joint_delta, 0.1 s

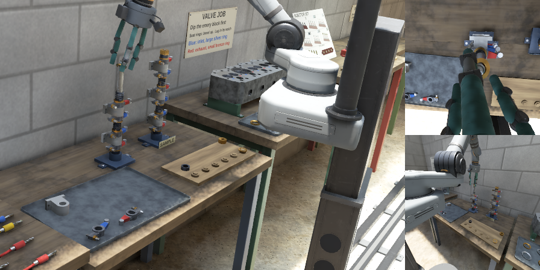R joints 43 -52 38 80 -8 58 -43, 656 -6 349, 20 13 -97, 53 -85 -1, 55. Torso joints 835. Base. Camera -172 1478 812, 31 -87 -37, -92 -38 12

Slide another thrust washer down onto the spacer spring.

R500500500501500500500483
